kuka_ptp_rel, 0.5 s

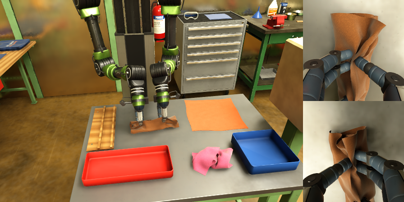R joints -38 10 100 -19 -74 -152, 497 59 892, 0 0 -100, -99 -16 0, 4, tips 0 -11 144, 12 10 146, -12 10 146. L joints -11 -6 118 -15 -75 -159, 474 171 893, 0 0 -100, 98 19 0, 4, tips 0 11 144, 12 -10 146, -12 -10 146. Torso joints 658. Base. Camera 1353 162 1560, -84 -4 -54, -3 100 -4

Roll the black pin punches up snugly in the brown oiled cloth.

R: PTP_REL {A1 0.10, A2 0.23, A3 -0.43, A4 0.04, A5 0.22, A6 -0.03}
R: GRIP(19.0)
R: SET_thumb({thumb_x 0.0, thumb_y -2.9, thumb_z 0.1})
R: SET_index({index_x 0.0, index_y 2.7, index_z -0.2})
R: SET_middle({middle_x 0.0, middle_y 3.4, middle_z -0.1})
L: PTP_REL {A1 0.05, A2 0.17, A3 -0.09, A4 0.04, A5 -0.06, A6 -0.07}
L: GRIP(19.1)
L: SET_thumb({thumb_x 0.0, thumb_y 2.1, thumb_z 0.1})
L: SET_index({index_x 0.0, index_y -2.4, index_z -0.6})
L: SET_middle({middle_x 0.0, middle_y -1.9, middle_z -0.2})
